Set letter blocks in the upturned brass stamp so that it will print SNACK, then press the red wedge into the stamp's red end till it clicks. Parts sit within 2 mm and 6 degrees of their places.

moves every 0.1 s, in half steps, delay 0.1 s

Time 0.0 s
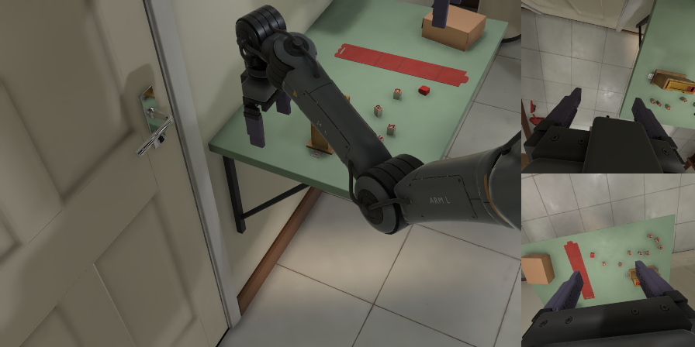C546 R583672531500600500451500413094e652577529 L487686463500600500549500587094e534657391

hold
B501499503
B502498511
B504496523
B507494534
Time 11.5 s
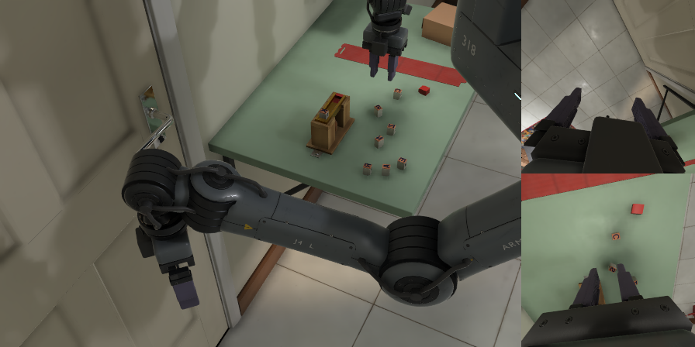C546 R556723547500600499588500453034e534579548 L452686378500600500473500596094e537657361

R554540545
R537526530
R515512511
R501502502
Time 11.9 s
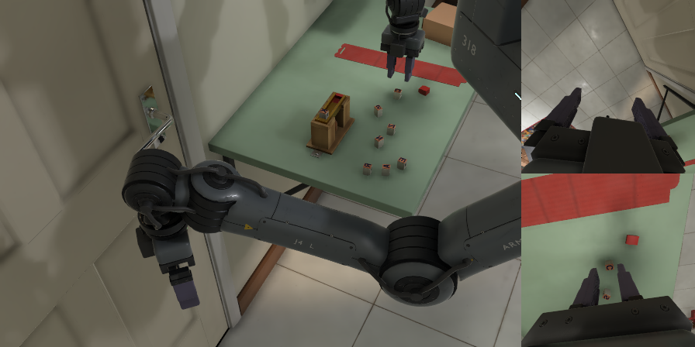C546 R567731555500600499589500454034e538591551 L452686378500600500473500596094e537657361

hold
hold
R500526500
R499550498
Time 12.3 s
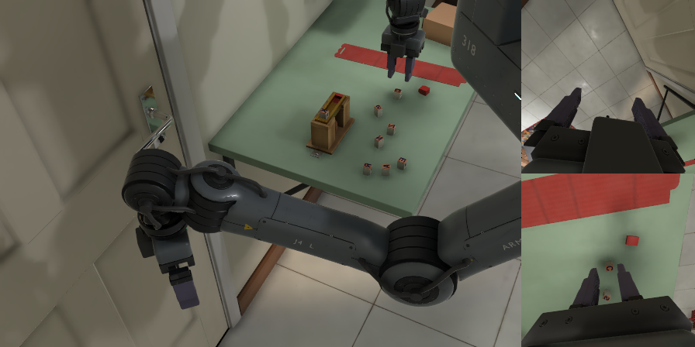C546 R566732556500600500589500454034e538591551 L452686378500600500473500596094e537657361

R499554496
R500546497
R500528500
hold
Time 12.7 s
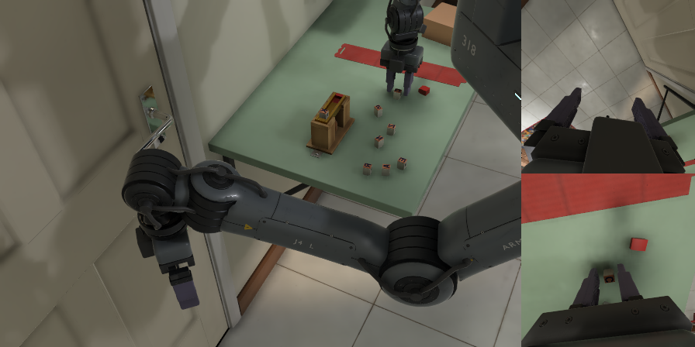C546 R566743555500600499589500454034e541601552 L452686378500600500473500596094e537657361

hold
hold
R500500500502500499466
hold
hold
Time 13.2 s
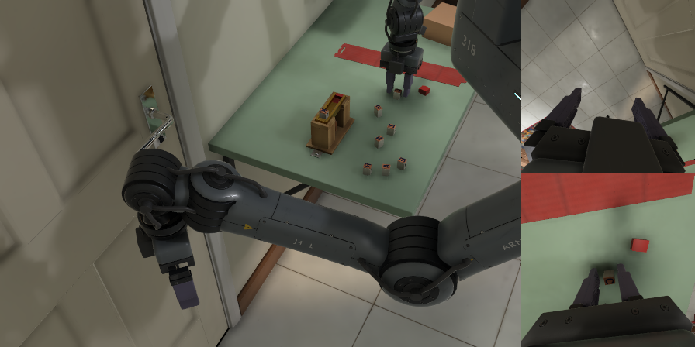C546 R566743555500600500589500454034e541602552 L452686378500600500473500596094e537657361

hold
hold
hold
R496484498
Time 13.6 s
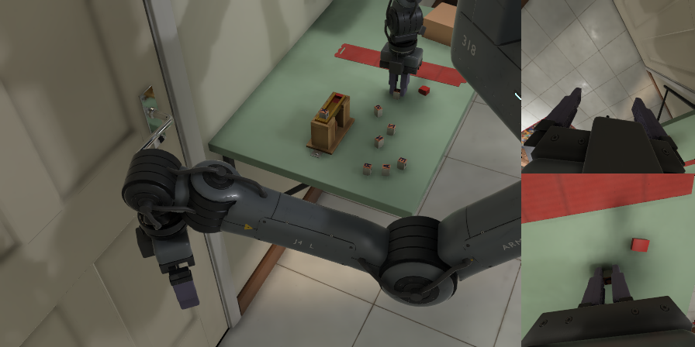C546 R566743555501600500589500454017e541602552 L452686378500600500473500596094e537657361

R489458491
R472440481
R451434466
R439438455498502501500
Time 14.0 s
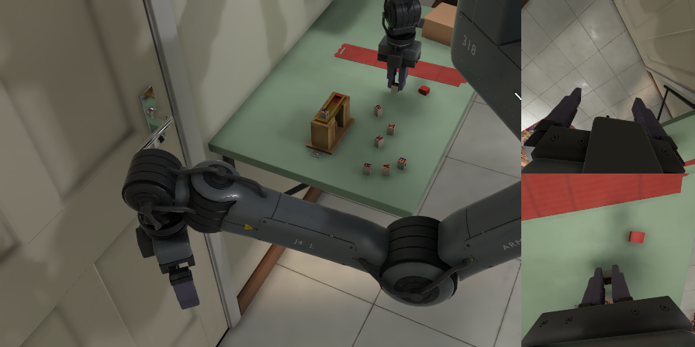C546 R563735553501600500589500454017e538594551 L452686378500600500473500596094e537657361

R434444449
R430450447
R427458446500502500500
R425468443
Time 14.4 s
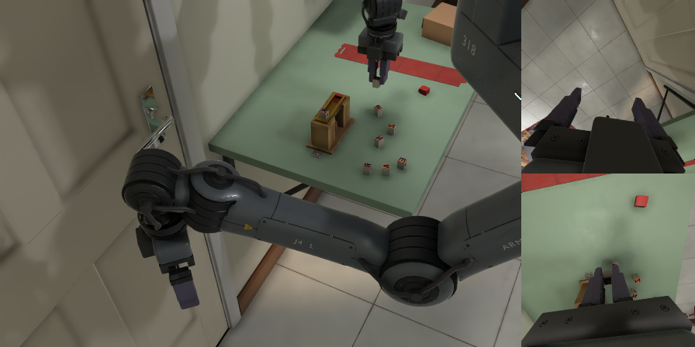C546 R549722542500600500588500453017e534578548 L452686378500600500473500596094e537657361

R421480441500502500500
R421492441
R421500441500502500500
R430508447
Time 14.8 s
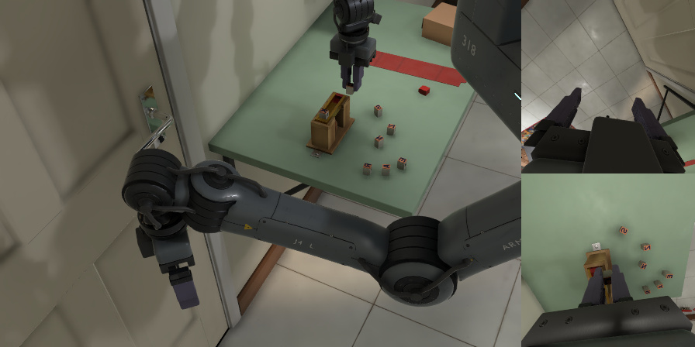C546 R531717529500600500588500452017e534573546 L452686378500600500473500596094e537657361

R446516460
R467516477
R486508490
hold
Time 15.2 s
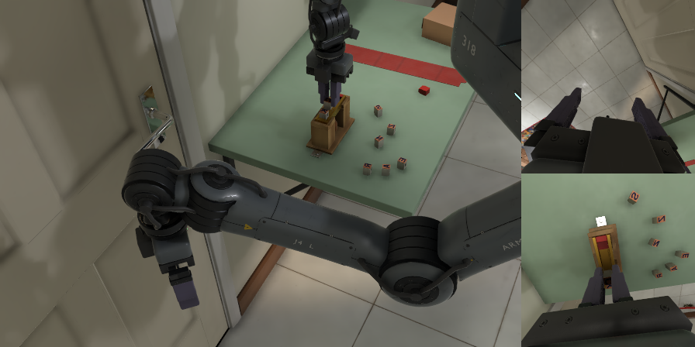C546 R519720520500600500587500451017e534581548 L452686378500600500473500596094e537657361

hold
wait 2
R503502500
hold
R501500502
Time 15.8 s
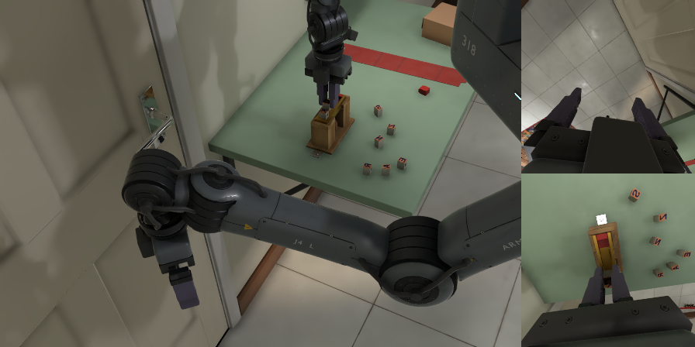C546 R519720520500600500587500451017e534582548 L452686378500600500473500596094e537657361

hold
hold
hold
R499504498
R498506497
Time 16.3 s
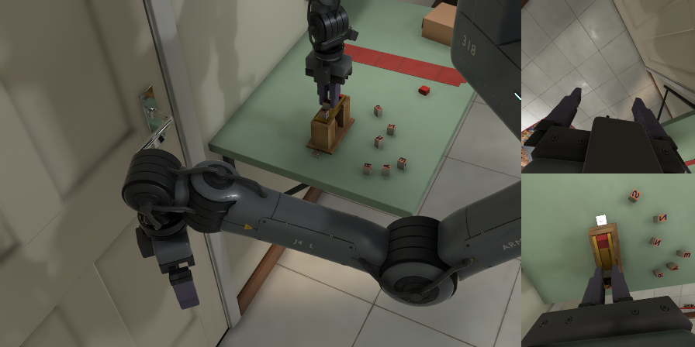C546 R519720520500600500587500451017e534581548 L452686378500600500473500596094e537657361

R498508497
R499508498
R499508498
R499510498
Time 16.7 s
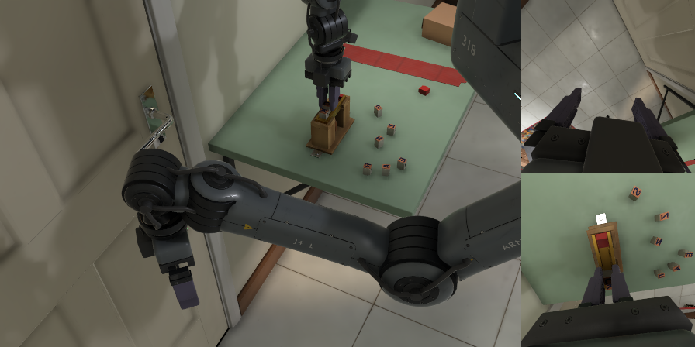C546 R518722520500600500587500451017e534584549 L452686378500600500473500596094e537657361

R499510498
R499506498
R499504498
hold
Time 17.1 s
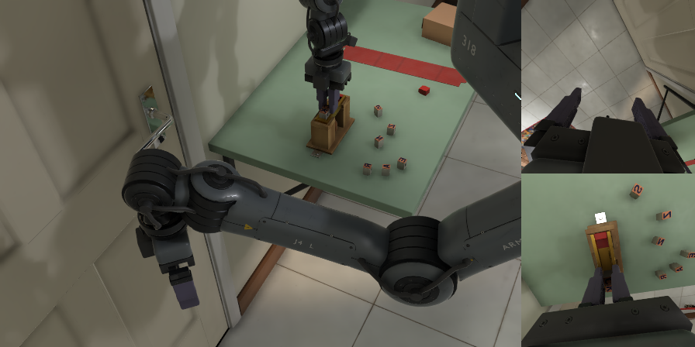C546 R518723519500600500587500451017e534586549 L452686378500600500473500596094e537657361

hold
R500502500500502500510
R500502500500502500509
R500502500500500500500
hold
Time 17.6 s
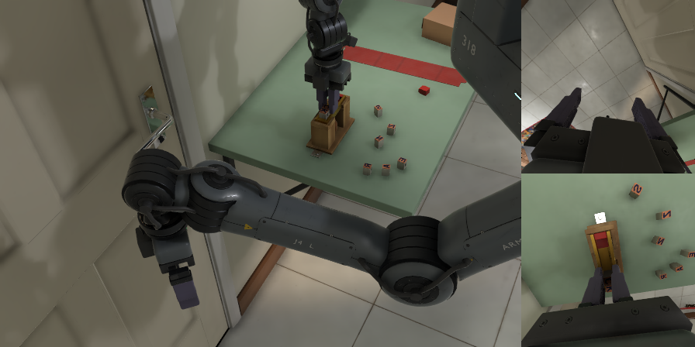C546 R518724519500600500587500451017e534586549 L452686378500600500473500596094e537657361

hold
hold
R500494500
R502468499
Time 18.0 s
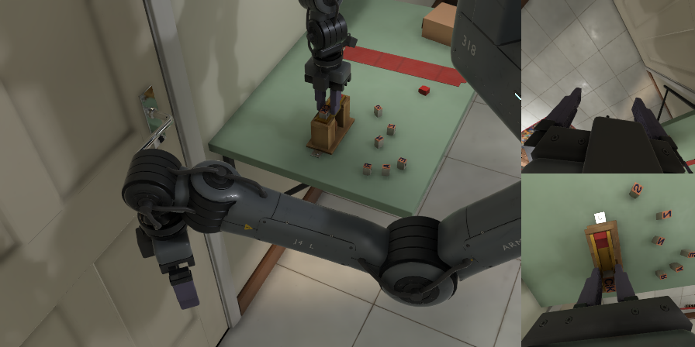C546 R518724519500600500587500451026e534586549 L452686378500600500473500596094e537657361

R505446494500498500500e492440486
R526448471500492500500e492446486
R551466444500488500500
R566488431500484500500
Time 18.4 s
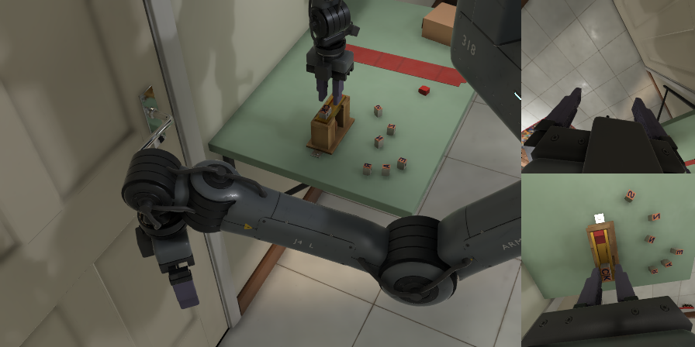C546 R521715517500600500588500453026e533576547 L452686378500600500473500596094e537657361

R569504428499484498500
R566528433499484498500
R559548438500484500500
R557558439500486500500
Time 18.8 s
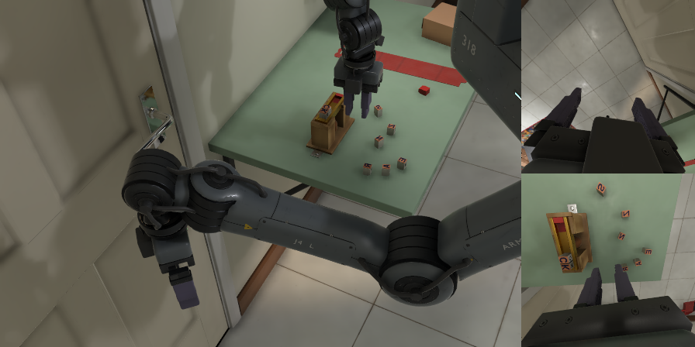C546 R535716501500600500593500464026e533585549 L452686378500600500473500596094e537657361

R553562443500488500500
R545554453500490500500
R536540464500492500500
R519522482
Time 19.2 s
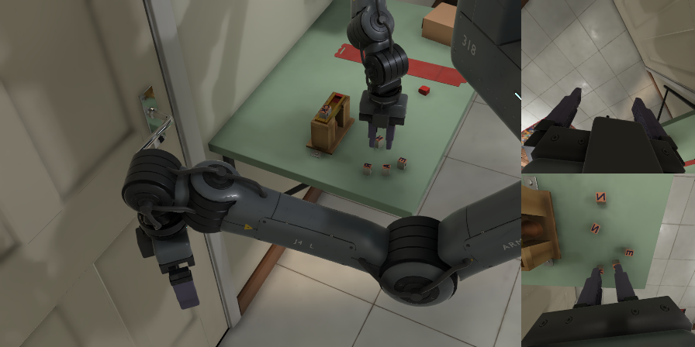C546 R547728489500600500596500473026e539609551 L452686378500600500473500596094e537657361

R505506494500498500500
hold
hold
hold
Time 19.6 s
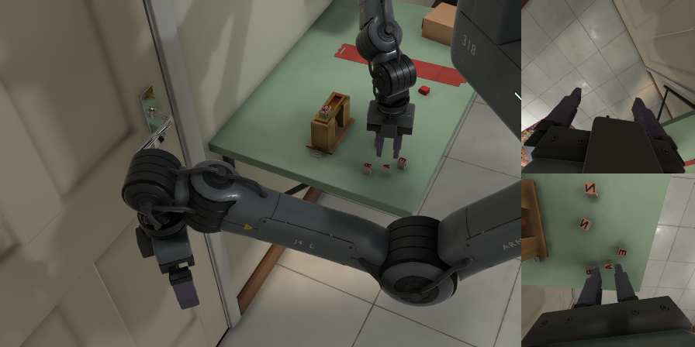C546 R549731486500600500597500476026e541614550 L452686378500600500473500596094e537657361

hold
R498500501
R497500500
hold
hold
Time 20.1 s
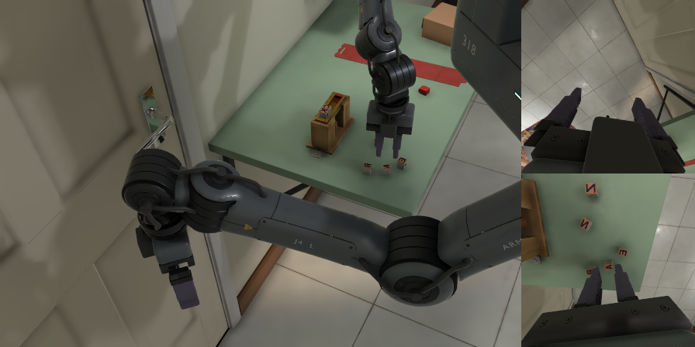C546 R549731486500600500597500476026e540614550 L452686378500600500473500596094e537657361

hold
R498500501
R494500499 B498500500
R492500499 B496500500
R490500497 B494500500
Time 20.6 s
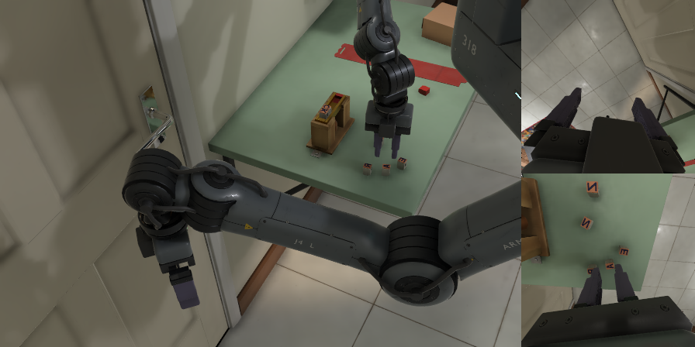C546 R548731486500600500597500476026e541614550 L453686378500600500473500596094e537657361

R485500496 B492500500
R481500494 B490500500
R480500492 B488500500
R477500492 B487500500
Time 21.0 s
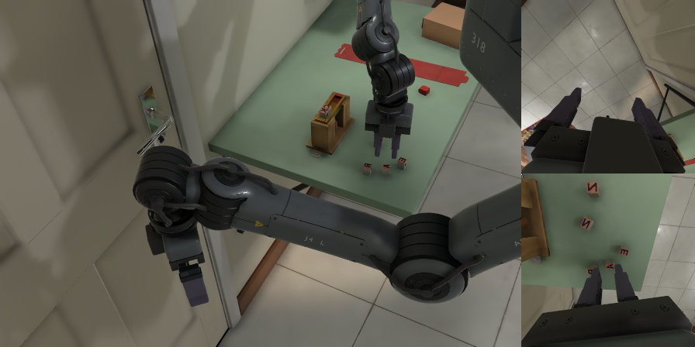C546 R548731486500600500597500476026e543615551 L456686379500600500473500596094e540657362

R475500493 B486500500
R473500493 B486500500
R471500491 B485500500
R469500490 B485500500
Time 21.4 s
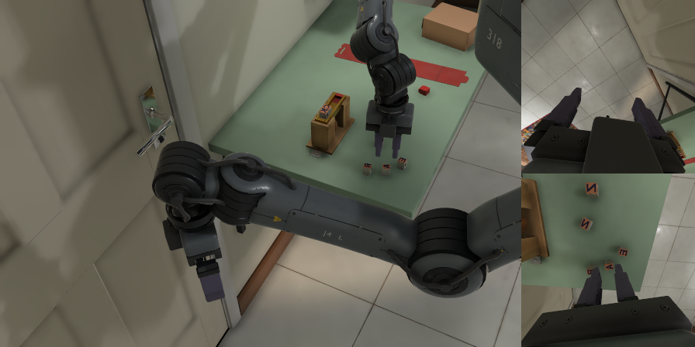C546 R549731486500600500597500476026e548617552 L462686381500600500473500596094e546657363

R473500493 B485500500
R473500493 B485500499
R473500493 B485500499
R475500493 B487500500
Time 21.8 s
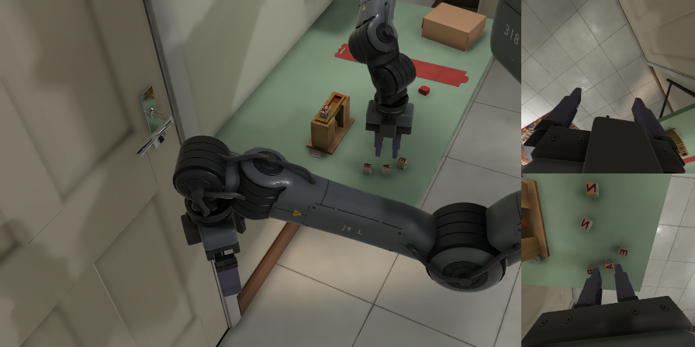C546 R549731486500600500597500476026e554621552 L469686383500600500473500596094e553657365

R475500493 B488500500
R477500492 B489501500
R484500494 B491501500
R488500497 B493500500
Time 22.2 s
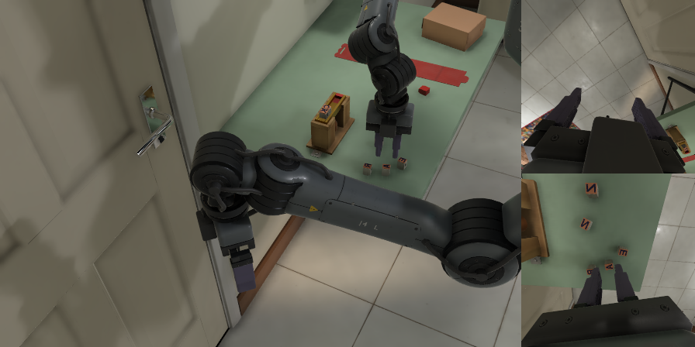C546 R549731486500600500597500476026e558623552 L474686385500600500473500596094e558657367

R488500497 B495499500
R493500500 B497500500
R497500500
hold
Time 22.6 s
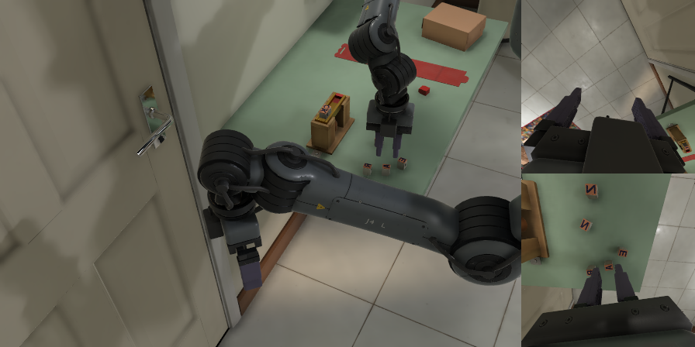C546 R549731487500600500597500476026e560625552 L476686385500600500473500596094e561657367

hold
hold
hold
hold
R499526498
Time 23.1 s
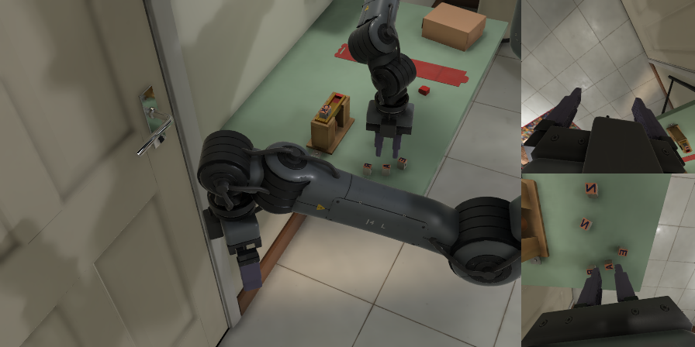C546 R549731486500600500597500476026e560625552 L476686385500600500473500596094e561657367

R499550496
R501554494
R502546499
R501528502
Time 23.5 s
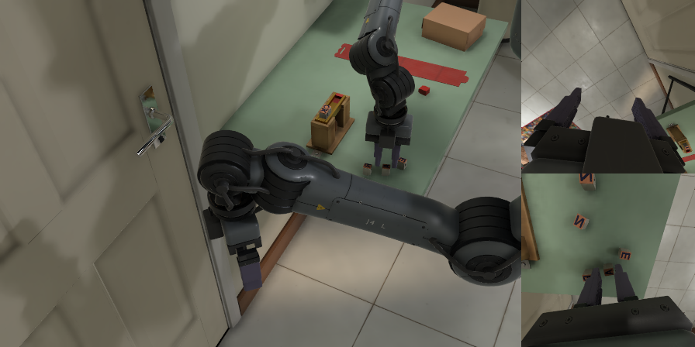C546 R549740485500600500597500476026e562631550 L476686385500600500473500596094e561657367

hold
hold
hold
hold
R500500500498500501474
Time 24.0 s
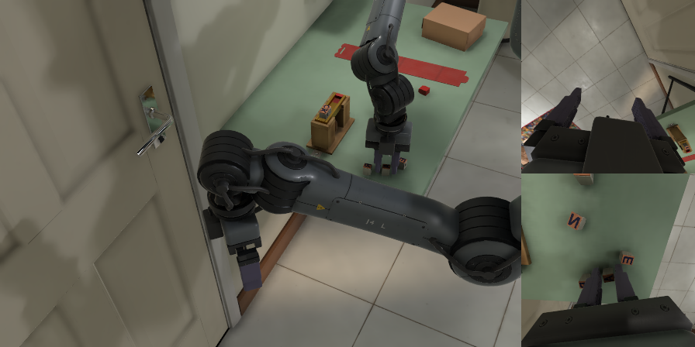C546 R549743486500600500597500476026e562633550 L476686385500600500473500596094e561657367

hold
hold
hold
hold
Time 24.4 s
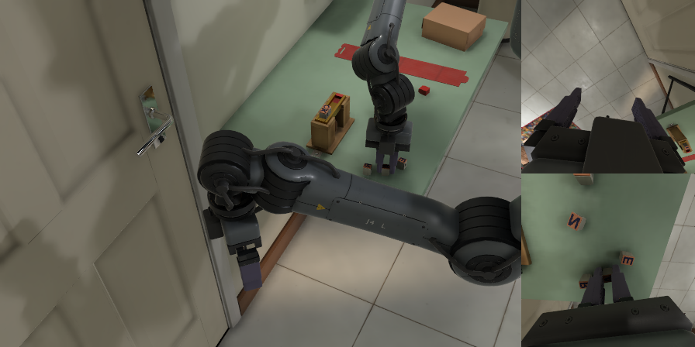C546 R549743486500600500597500476017e562632550 L476686385500600500473500596094e561657367

hold
R498496501
R495470503
R490442510500502500500
R478428528502506499500
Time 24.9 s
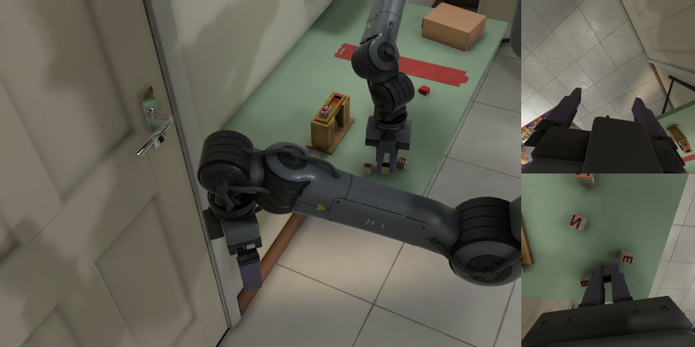C546 R549740486500600500597500476017e562630551 L476686385500600500473500596094e561657367

R467422543502510499500
R460422551500510500500
R457426553500510500500
R456430556499512498500
